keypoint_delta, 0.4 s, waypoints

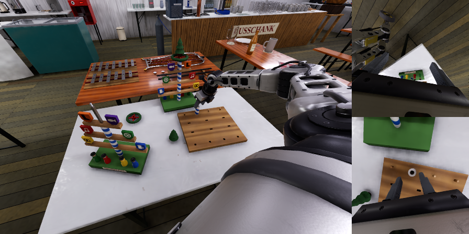R 136 487 589, -20 94 27, 81 0 59, 45. L -441 338 -92, 15 97 21, -80 0 60, 110. Base. Head -38 45. Camera 592, 0 71 71, 100 0 0

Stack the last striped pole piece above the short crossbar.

R496544515499501502500500501 L500500500 B500500500
